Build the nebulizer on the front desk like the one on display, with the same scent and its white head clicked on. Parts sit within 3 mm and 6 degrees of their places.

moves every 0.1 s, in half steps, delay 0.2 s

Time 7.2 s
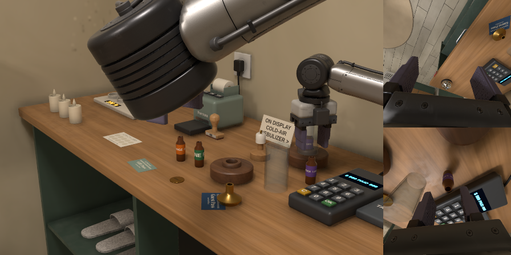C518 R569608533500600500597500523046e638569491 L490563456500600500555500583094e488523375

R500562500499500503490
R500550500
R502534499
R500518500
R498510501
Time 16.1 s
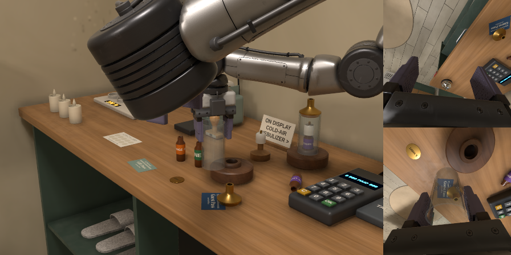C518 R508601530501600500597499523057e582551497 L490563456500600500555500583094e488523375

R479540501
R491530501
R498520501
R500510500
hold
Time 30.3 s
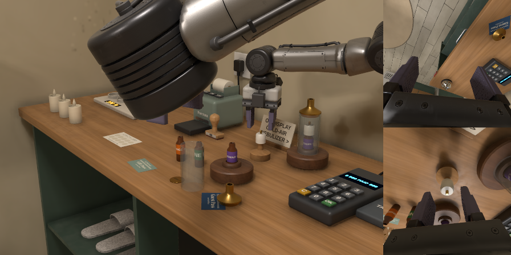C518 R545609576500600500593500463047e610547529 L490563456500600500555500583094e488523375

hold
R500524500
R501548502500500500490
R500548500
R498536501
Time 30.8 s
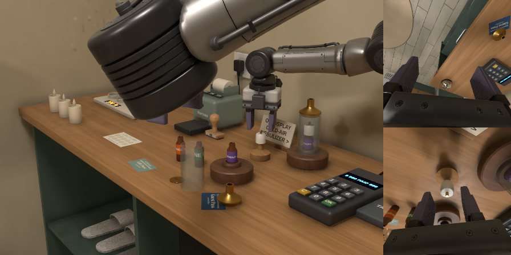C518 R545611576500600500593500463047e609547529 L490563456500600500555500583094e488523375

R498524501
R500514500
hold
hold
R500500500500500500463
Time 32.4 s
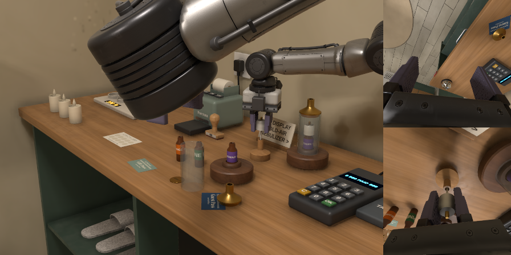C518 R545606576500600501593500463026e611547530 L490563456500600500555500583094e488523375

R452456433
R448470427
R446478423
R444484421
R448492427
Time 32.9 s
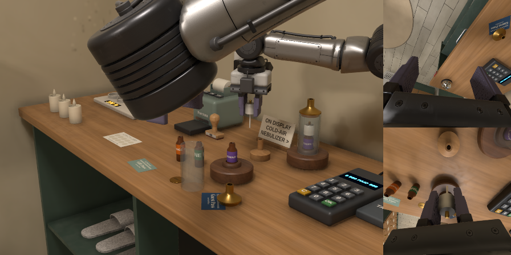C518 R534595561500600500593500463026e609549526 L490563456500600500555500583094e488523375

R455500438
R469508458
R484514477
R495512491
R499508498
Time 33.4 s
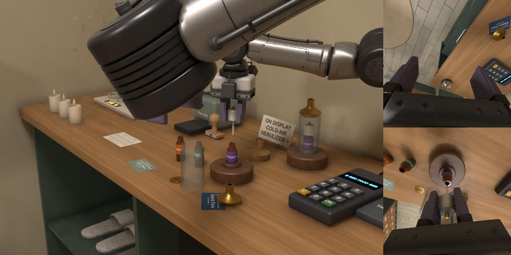C518 R523595545500600500593500463026e600551518 L490563456500600500555500583094e488523375

R500504500
hold
hold
hold
R500526500
R500552500
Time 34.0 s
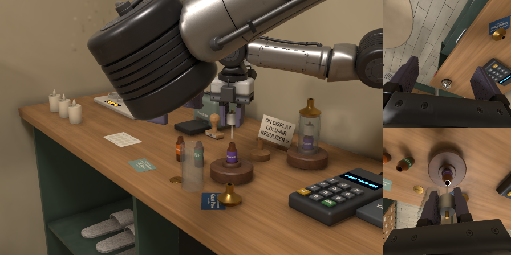C518 R522596544500600500593500463026e600551517 L490563456500600500555500583094e488523375

R502560499
R500554500
R500542500
R501532497
R501526497
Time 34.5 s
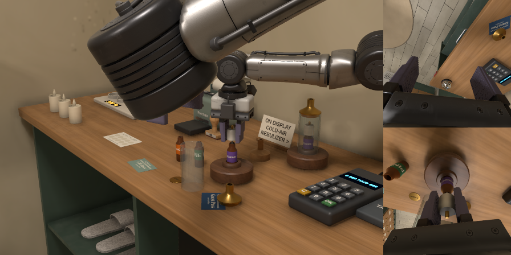C518 R522608544500600500593500463026e598552515 L490563456500600500555500583094e488523375

R502524496
R504526495
hold
R503516498
R502504499e504500507
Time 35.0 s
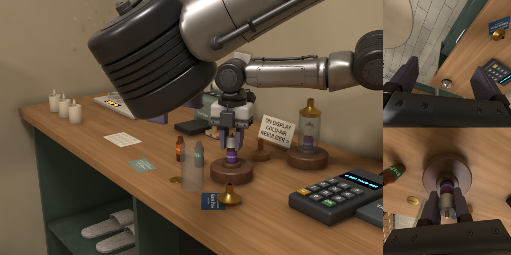C518 R522611544500600500593500463026e597552514 L490563456500600500555500583094e488523375

R502496499
R500490500
R500490500
hold
R501498502
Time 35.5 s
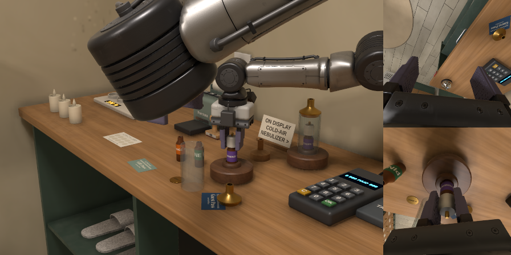C518 R522610544500600500593500463026e598552515 L490563456500600500555500583094e488523375

hold
hold
hold
R500506500
R500510500500500500516
R499508498
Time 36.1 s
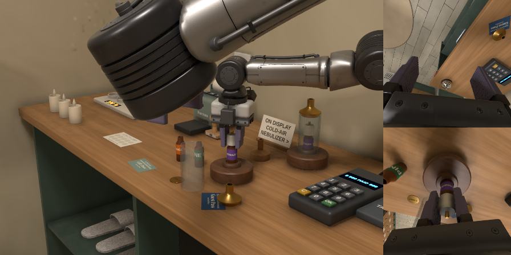C518 R522610544500600500593500463026e598552515 L490563456500600500555500583094e488523375

hold
hold
hold
hold
R500496500500500500536
R501472502
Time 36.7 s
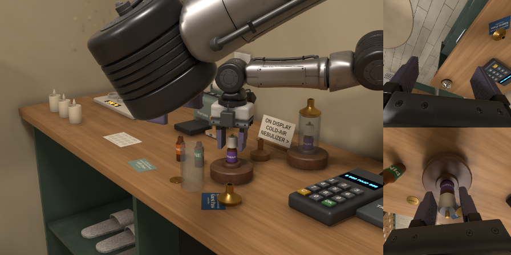C518 R522611544500600500593500463042e598552515 L490563456500600500555500583094e488523375

R500444500
R494420499
R486412492
R454446475
R421494455
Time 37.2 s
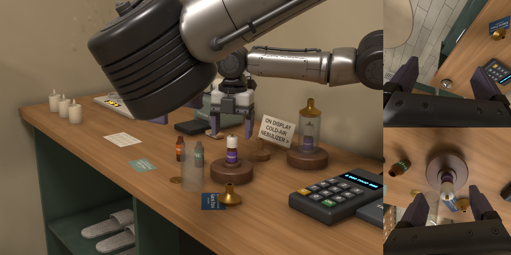C518 R522600544500600500593500463077e599552516 L490563456500600500555500583094e488523375

R405520446
R412526453
R437524466
R460522478
R482518490
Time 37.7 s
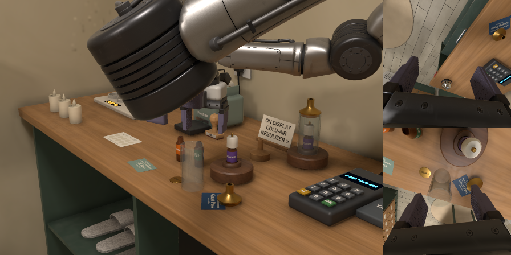C518 R501598532500600500593500463078e578542509 L490563456500600500555500583094e488523375

R493510497
R500504500
hold
hold
R500518500
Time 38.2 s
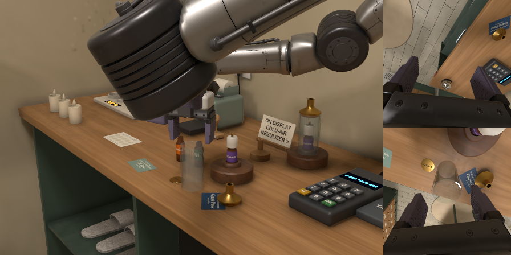C518 R498601530500600500593500463078e575540507 L490563456500600500555500583094e488523375

R500536500
R498546501
R499548503500500500489
R500536500
R502522499
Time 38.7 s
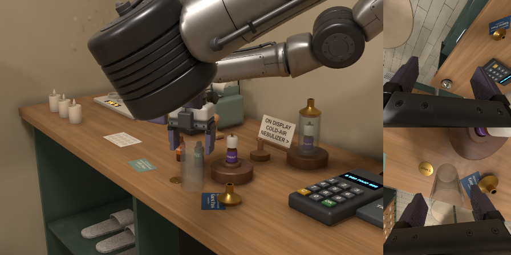C518 R497609531500600500593500463078e572538506 L490563456500600500555500583094e488523375

R500512500
R500508500
hold
R500502500
R500500500500500500485
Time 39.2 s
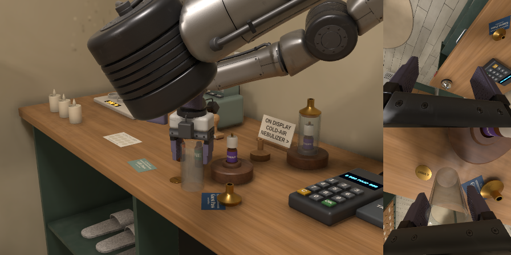C518 R498614530500600500593500463067e567534504 L490563456500600500555500583094e488523375

hold
hold
hold
hold
hold
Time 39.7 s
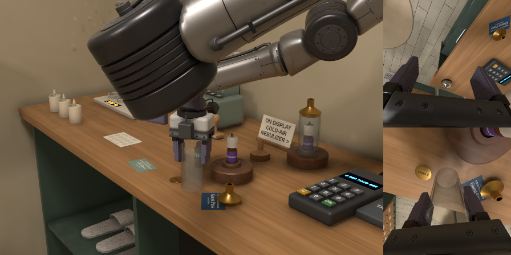C518 R498614530500600500593500463056e567534504 L490563456500600500555500583094e488523375

R500500500500500500495
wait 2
R498476501
R502448503
R512424509e555540527
R525410513
R535406518
R545412524
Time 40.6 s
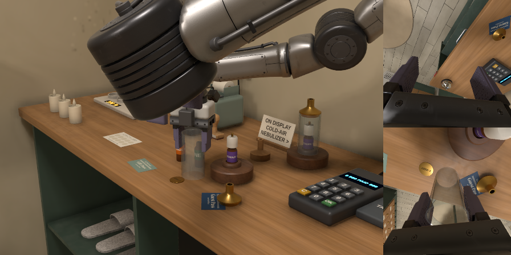C518 R499604531500600500593500463056e575540507 L490563456500600500555500583094e488523375

R557422531
R564432538
R569452540
R568472538
R546498525
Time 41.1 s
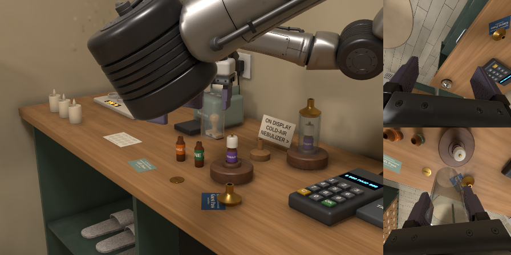C518 R512581538500600500593500463056e590547516 L490563456500600500555500583094e488523375

R522518512
R507520503
R501510502
R499502503
hold
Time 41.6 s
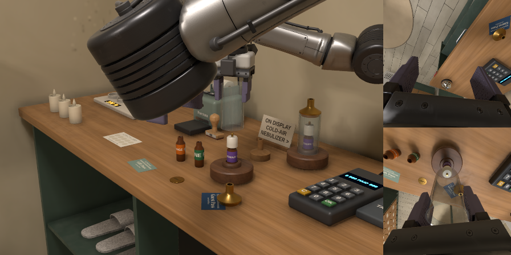C518 R522581544500600500593500463056e599550520 L490563456500600500555500583094e488523375

R500500500
hold
R500504500
R500524500e506502501
R500548500e505504497
R500566500e505508490
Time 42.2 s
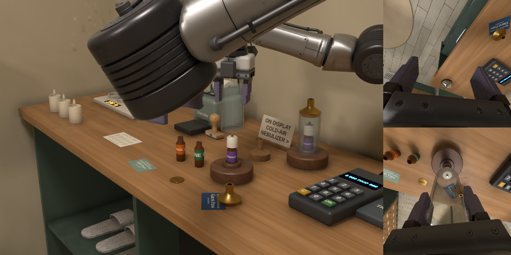C518 R522583544500600500593500463056e599550520 L490563456500600500555500583094e488523375

R499574498
R502568499
R500556500
R500540500
R500528500
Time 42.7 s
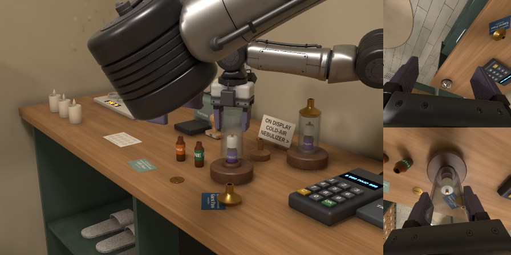C518 R522602544500600500593500463056e599552517 L490563456500600500555500583094e488523375

R502522499
R502522496
R504520495
R504520495
hold
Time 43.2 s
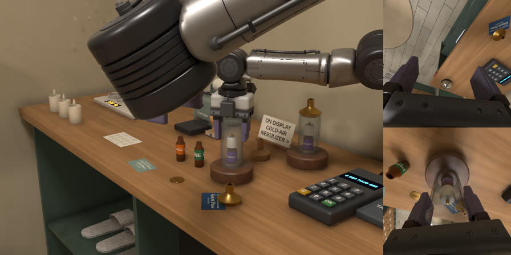C518 R522605544500600500593500463056e599552516 L490563456500600500555500583094e488523375

hold
R503510498
R502504499500500500516
R500502500
hold
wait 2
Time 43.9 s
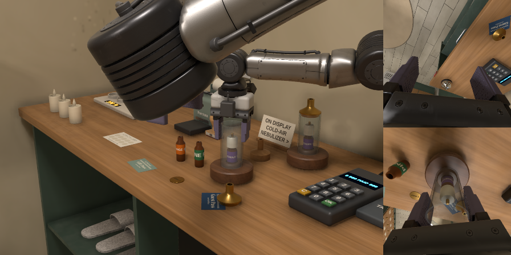C518 R522605544500600500593500464056e599552516 L490563456500600500555500583094e488523375

R500498500
R500494500
R501476502
R500452500500500500466
R500428496
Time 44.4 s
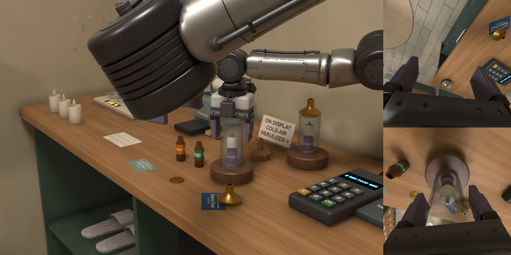C518 R522605544500600500593500464072e599552516 L490563456500600500555500583094e488523375

R497422483
R494458452e504506491
R491504421
R491536405
R490550408
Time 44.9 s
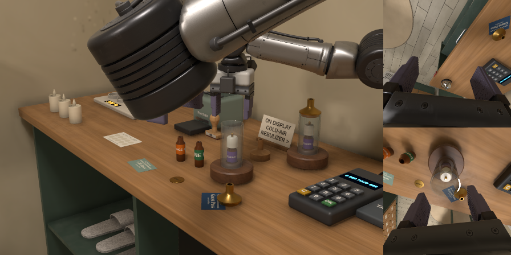C518 R521590537500600500593500464058e600553514 L490563456500600500555500583094e488523375

R489558417
R490566426
R493572439
R495570454
R499556475
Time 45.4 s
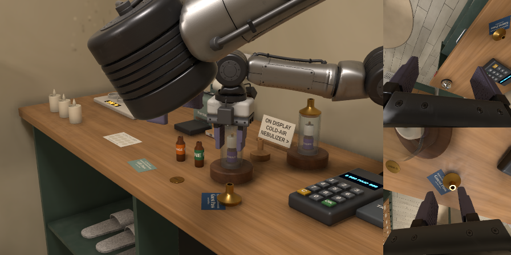C518 R519605514500600500593500464038e599559501 L490563456500600500555500583094e488523375

R499538491
R499522498
R499510498
R500504500
hold
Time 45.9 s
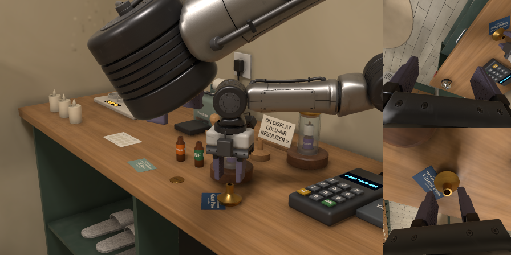C518 R518617509500600500593500464038e598560497 L490563456500600500555500583094e488523375

hold
hold
R500516500
R500530500500500500490
R500530500
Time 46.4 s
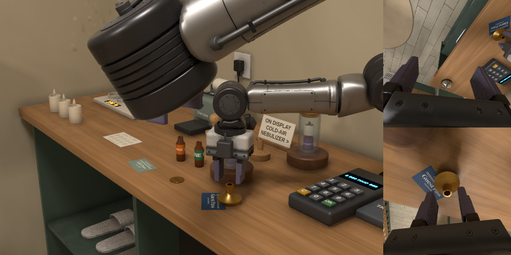C518 R518618509500600500593500464038e598560497 L490563456500600500555500583094e488523375

R500520500
R500512500
R500508500
hold
hold
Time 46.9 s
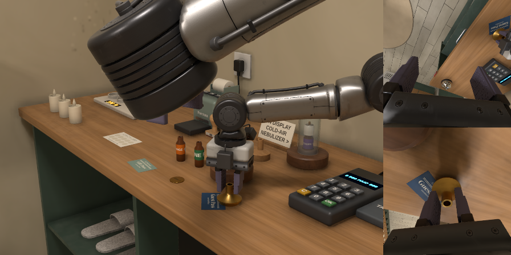C518 R518624509500600500593500464028e597560496 L490563456500600500555500583094e488523375

R500500500500500500472
hold
hold
hold
hold
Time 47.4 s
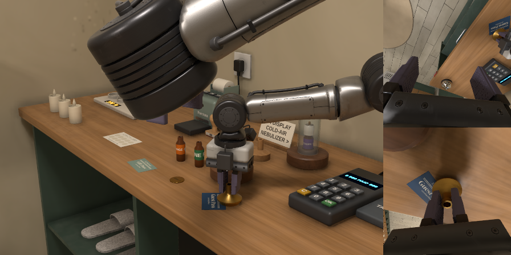C518 R518624509500600500593500464017e597560496 L490563456500600500555500583094e488523375

hold
R500476500e507500512
R500448504
R501422516
R502410527
R503406538
R504410549
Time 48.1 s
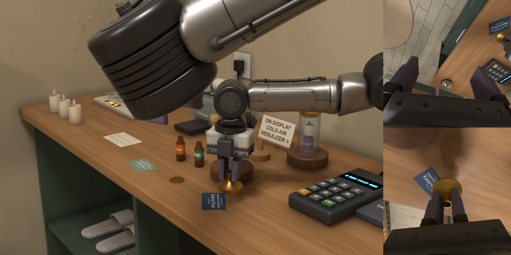C518 R519614511500600500593500464017e599560499 L490563456500600500555500583094e488523375

R507416557
R508420563
R507428573e497472551
R508438577e498470553
R510460581e499472548
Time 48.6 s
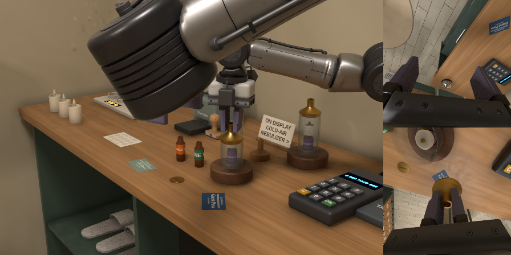C518 R520588526500600500593500464017e599554512 L490563456500600500555500583094e488523375

R510486576
R505512551
R502526522
R499522503
R500512500
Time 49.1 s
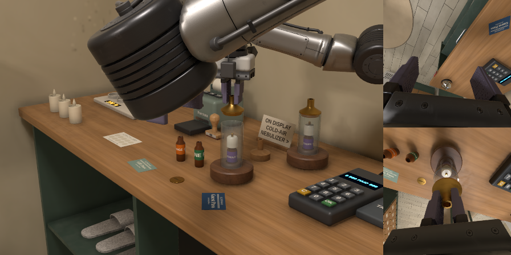C518 R522583544500600500593500464017e599550520 L490563456500600500555500583094e488523375

hold
hold
hold
R499512498
R499524498
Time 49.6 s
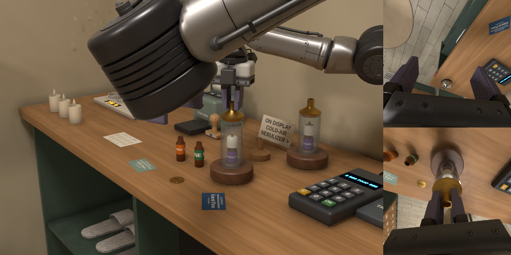C518 R522586544500600500593500464017e599550519 L490563456500600500555500583094e488523375

R502528499
R502524499
R503522498
R504528495
R506526494
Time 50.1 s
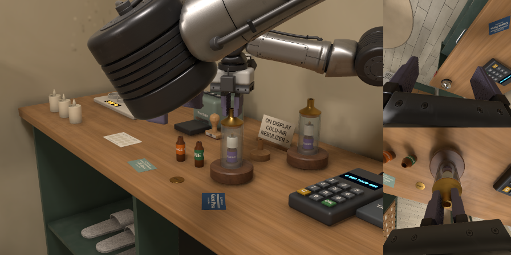C518 R522590544500600500593500464017e600551518 L490563456500600500555500583094e488523375

R506528494
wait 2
R504514495
R502504499500500500516
R502502499
hold
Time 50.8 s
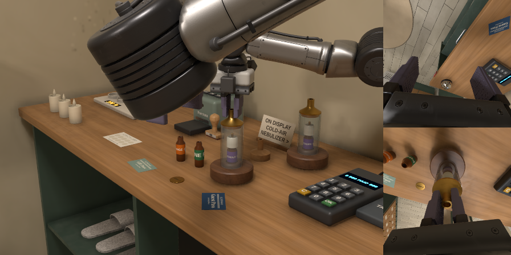C518 R522590544500600500593500464017e600551518 L490563456500600500555500583094e488523375

R500500500
hold
hold
R500496500
R500476500
R502452503
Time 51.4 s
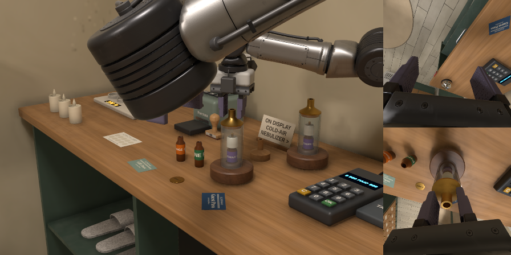C518 R522591544500600500593500464033e600551518 L490563456500600500555500583094e488523375

R510432513
R519424523
R531438539
R539464549e528486537
R535486542
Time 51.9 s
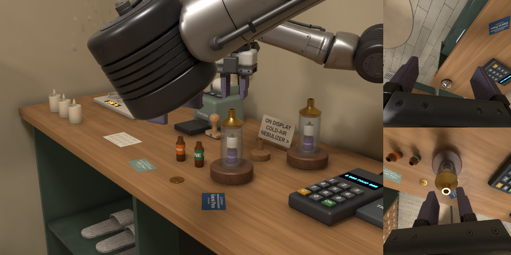C518 R525575548499600500593501464033e602548523 L490563456500600500555500583094e488523375

R524494527
R510498513
R506500506
hold
hold
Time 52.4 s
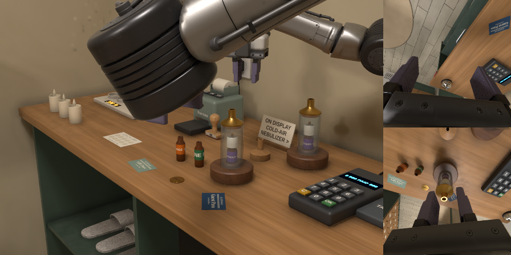C518 R532572556500600500593500464033e606547528 L490563456500600500555500583094e488523374

hold
hold
hold
hold
hold
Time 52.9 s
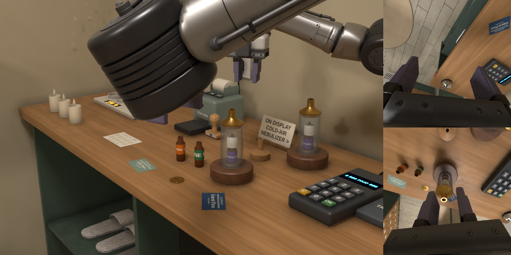C518 R532572556500600500593500464033e606547528 L490563456500600500555500583094e488523375

hold
hold
hold
hold
hold
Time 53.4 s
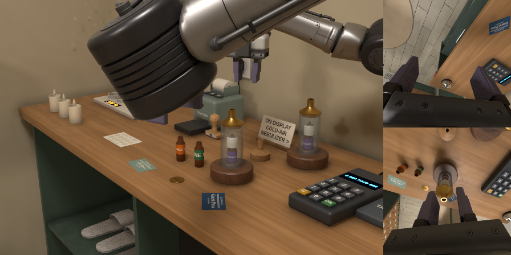C518 R532572556500600500593500464033e606547528 L490563456500600500555500583094e488523375

done
